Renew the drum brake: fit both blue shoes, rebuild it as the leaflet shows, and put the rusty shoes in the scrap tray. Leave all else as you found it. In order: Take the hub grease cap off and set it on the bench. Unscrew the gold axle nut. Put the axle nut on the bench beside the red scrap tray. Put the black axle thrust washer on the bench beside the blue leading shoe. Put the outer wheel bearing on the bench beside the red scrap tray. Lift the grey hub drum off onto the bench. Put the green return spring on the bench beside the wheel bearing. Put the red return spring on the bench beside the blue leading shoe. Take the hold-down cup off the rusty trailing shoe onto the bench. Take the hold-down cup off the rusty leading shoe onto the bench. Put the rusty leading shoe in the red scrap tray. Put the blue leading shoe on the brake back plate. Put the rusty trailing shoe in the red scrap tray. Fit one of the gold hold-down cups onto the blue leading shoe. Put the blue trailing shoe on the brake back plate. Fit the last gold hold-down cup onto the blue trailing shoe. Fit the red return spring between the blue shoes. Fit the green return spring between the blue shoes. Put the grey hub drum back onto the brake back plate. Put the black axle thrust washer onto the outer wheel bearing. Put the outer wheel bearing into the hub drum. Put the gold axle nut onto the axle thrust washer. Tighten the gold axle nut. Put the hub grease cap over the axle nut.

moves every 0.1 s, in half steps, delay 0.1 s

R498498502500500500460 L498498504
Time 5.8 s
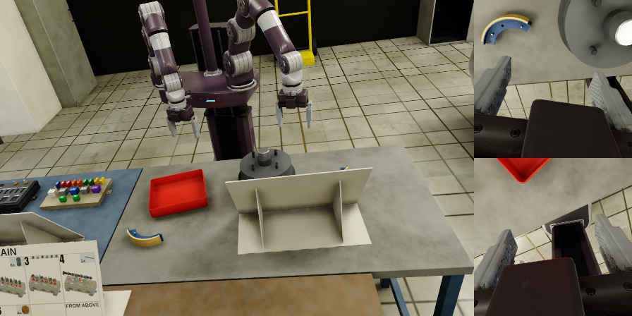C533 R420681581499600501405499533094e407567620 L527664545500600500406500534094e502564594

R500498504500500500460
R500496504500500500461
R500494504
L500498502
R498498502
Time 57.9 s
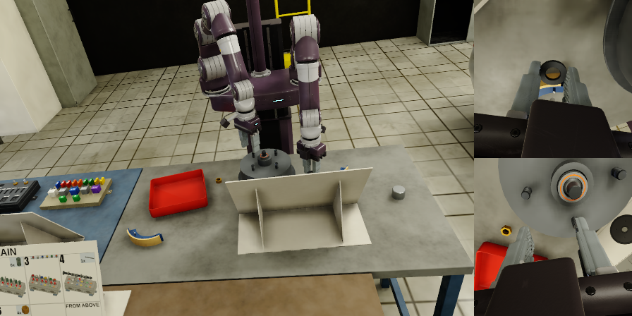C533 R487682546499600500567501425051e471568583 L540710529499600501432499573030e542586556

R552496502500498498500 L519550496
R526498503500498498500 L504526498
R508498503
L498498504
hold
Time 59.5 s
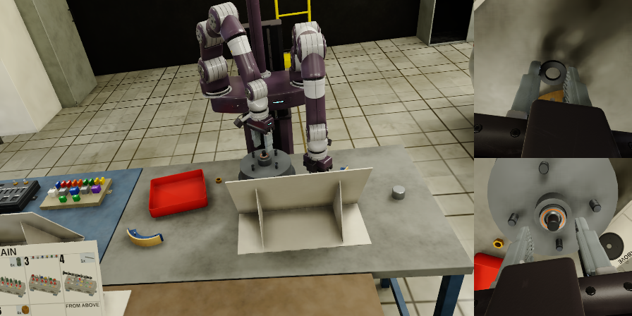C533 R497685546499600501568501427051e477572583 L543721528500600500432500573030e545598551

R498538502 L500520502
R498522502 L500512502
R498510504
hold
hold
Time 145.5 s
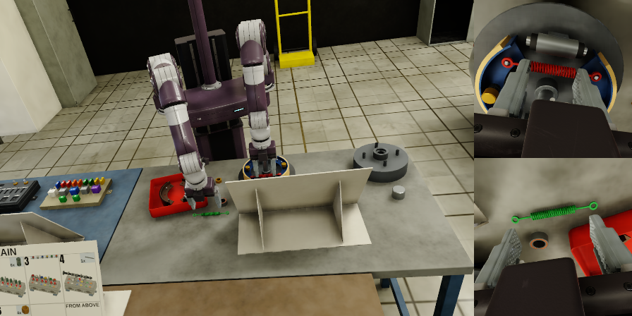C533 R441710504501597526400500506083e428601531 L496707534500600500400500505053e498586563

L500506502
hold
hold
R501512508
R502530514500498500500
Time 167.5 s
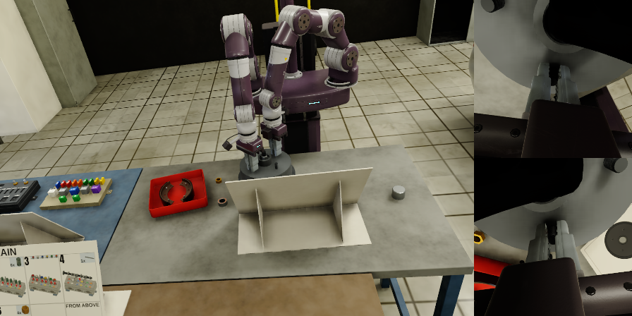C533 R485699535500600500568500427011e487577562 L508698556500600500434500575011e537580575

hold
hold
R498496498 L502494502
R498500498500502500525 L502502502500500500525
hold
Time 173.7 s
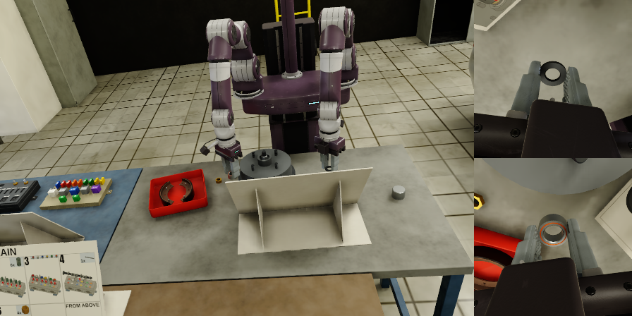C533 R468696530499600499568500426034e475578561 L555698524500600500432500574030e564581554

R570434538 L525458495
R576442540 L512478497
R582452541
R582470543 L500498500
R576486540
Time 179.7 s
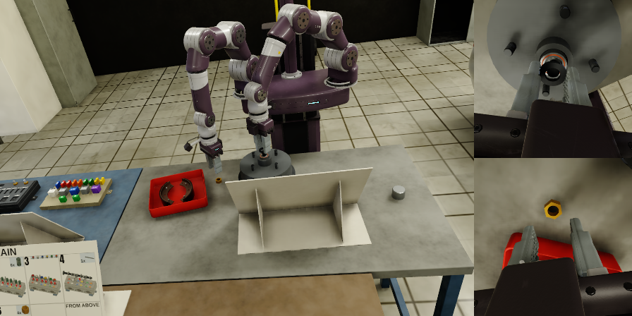C533 R447710558500600500560500420040e456584570 L497686546501600500432500574030e536579574

L504508502
L502510502
L502510502
L502510502
L502510502
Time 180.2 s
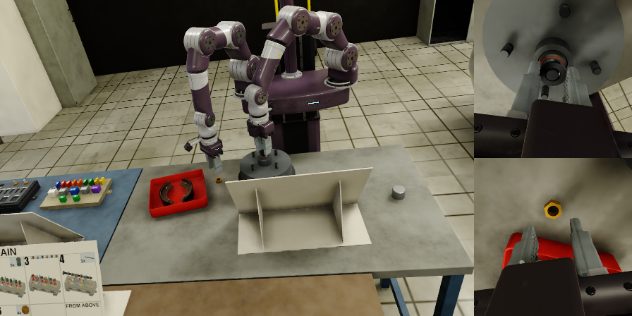C533 R447710558500600500560500420040e456584569 L497688546501600500432500574030e535580573

L502510502
L502510502
L502508502
hold
L502500500500498502500
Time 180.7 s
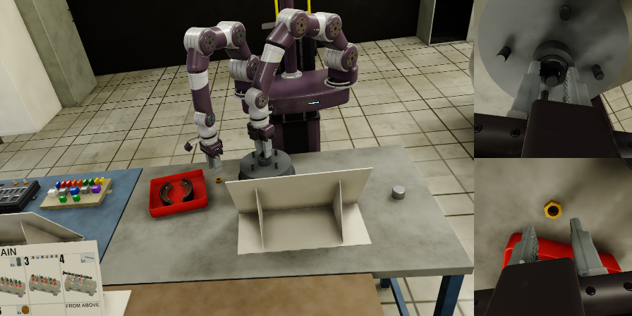C533 R447710558500600500560500420040e456584570 L497691546501600500432500574030e534582573

hold
L502500502500500500500
R502504502
R504518502e498520498 Le498500500
R504536500e496538496 Le498498500
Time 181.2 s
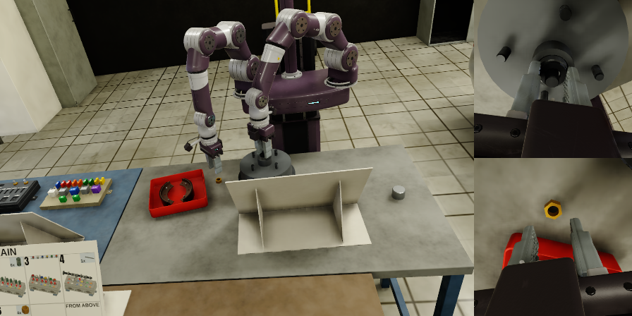C533 R447711558500600500560500420040e455586569 L497691546500600500432500573030e534582572

R504554500e489554487 Le498498500
R504560502e479556472
R502544502500500500500e479542474
R502524502e488524485
Re496510496
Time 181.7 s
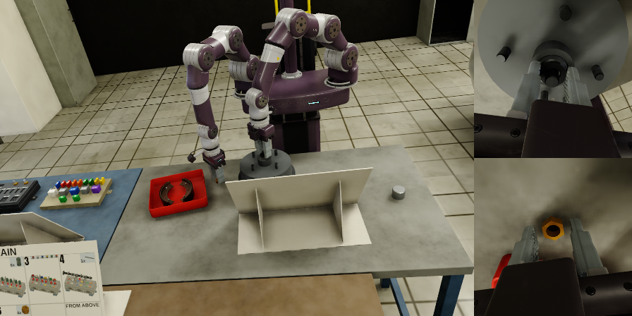C533 R447725558501600501560500420040e452598564 L497691546500600500432500573030e534581572

R502500502
hold
R502498500500500500460 L502500502500500500516
hold
hold
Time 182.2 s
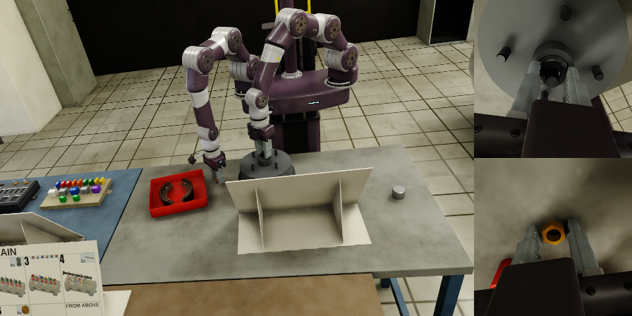C533 R447725558500600500560500420023e452598564 L497691546500600500432500573039e534581572

R502498502
hold
hold
R502490502 L504476500
R502478502 L510454499
R510462499 L533450491
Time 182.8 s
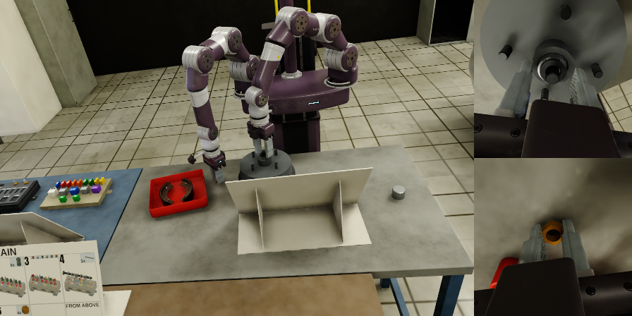C533 R447724558500600500560500420023e452598564 L497688546500600500432500573046e534580572

R520450498e516454500 L560460482500500500514e522482500
R529444495e521446494 L585484473e551480491
R535442492e527444493 L600508468e531496493
R539442492500502500500 L606520467
R539444492 L606522467
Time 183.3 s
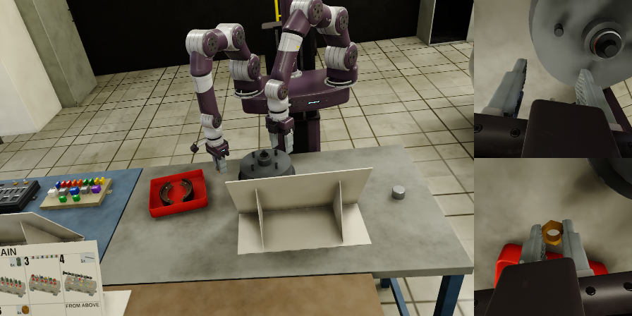C533 R454710557500600500560500420023e457585564 L516684539500600500432500573060e546573571

R541444492 L606526467
R541444490 L604526467498502500500
R543446489502502500500 L604526469
R547448489 L606526467
R553454490500502498500 L604528467
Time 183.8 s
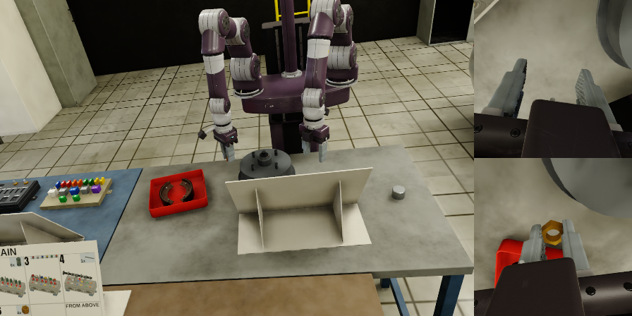C533 R464696554499600500559501419023e470572569 L544691529499600501433499574060e560574563

R556458488 L604528467
R558460488500502498500 L604526467
R560464486 L604526467
R562468486500502498500 L604528467
R564472485 L604528465498502498500
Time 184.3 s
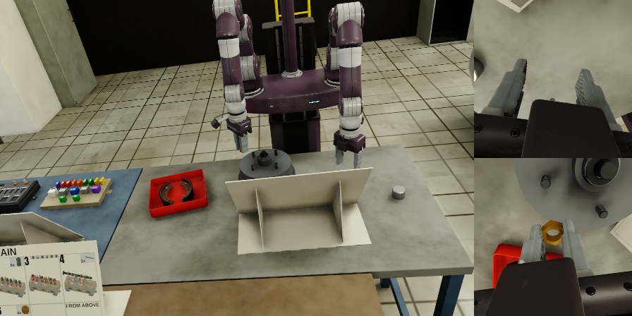C533 R479685550499600500558500418023e482563575 L572698520499600501433499574060e575579554

R566478485500502498500 L604526465
R564484485 L604526467
R556496488500502498500 L604528467
R543510493 L600526466
R524518497 L579520472
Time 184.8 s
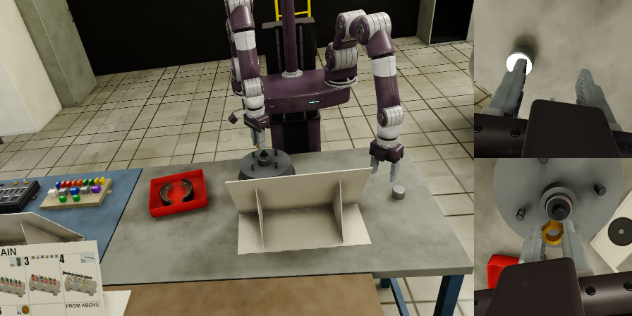C533 R496682546499600500556501417023e493562576 L602707509498600501433499574060e596590545

R510518499 L556514482
L529508491
R498502502
hold
hold
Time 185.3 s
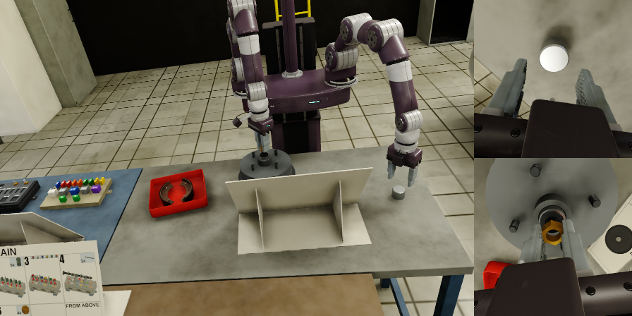C533 R497685546500600500556500417023e493564574 L610709507499600500433499574060e601594544

L500498502
R500498502
L498498502
hold
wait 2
R498500502
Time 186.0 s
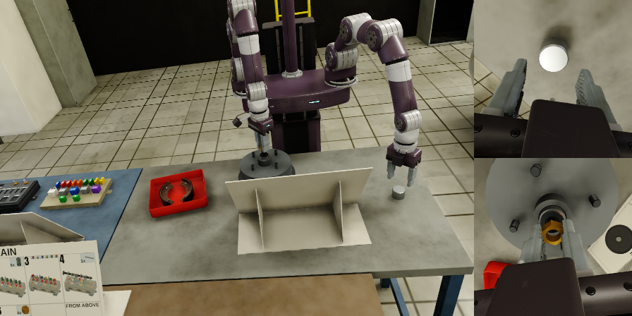C533 R497685546500600500556500417023e493564574 L610709507499600500433500574060e600593544

R498502502
R498504502
R498508502
R498510502
R498510502
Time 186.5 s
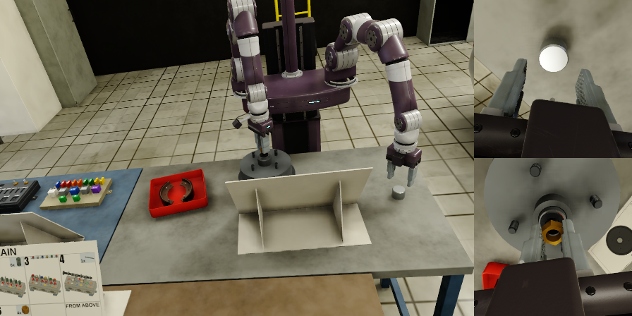C533 R497686546500600500556500417023e493564573 L610709507499600500433500574060e600593544

R500510502
R500510502
R500508502500500500500
R500498502
hold
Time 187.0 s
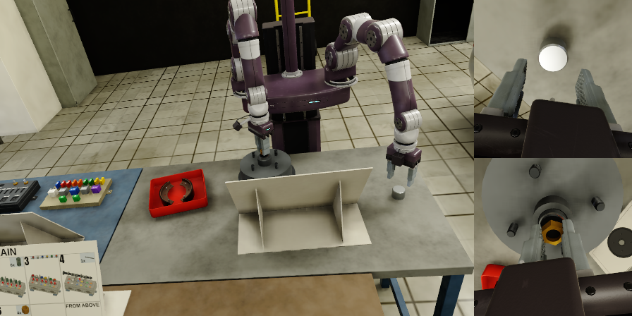C533 R497688546499600500556501417023e494566571 L610709507499600500433500574060e600593544

hold
hold
hold
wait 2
R500498502500508500500
R500498502500546500500
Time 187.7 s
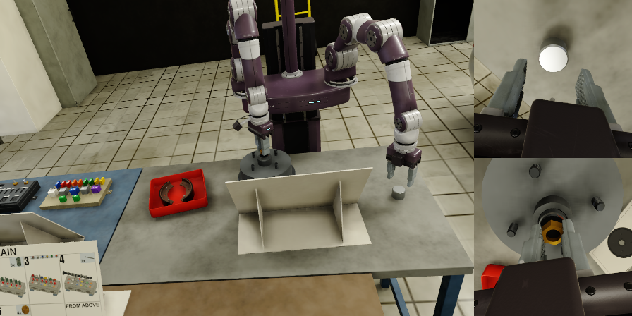C533 R497688546500600500556501417023e494566571 L610709507499600500433500574060e600593544

R500498502500584500500
R500498502500602500500
R500498502500606500500
R500498502500608500500
R500498500500608500500
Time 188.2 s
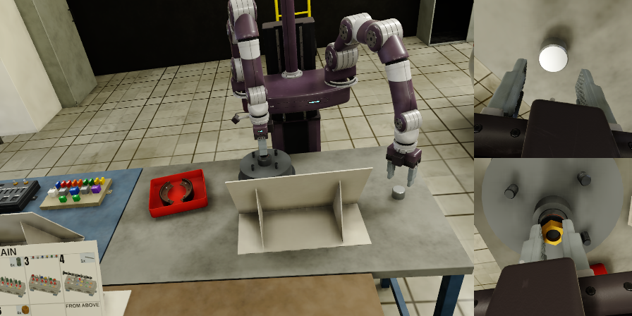C533 R497688546499600501487500401023e494566571 L610709507499600500433500574060e600593544

R500498500500608500500
R500498500500606500500
R500498500500606500500
R500498500500606500500
R498498500500608500500
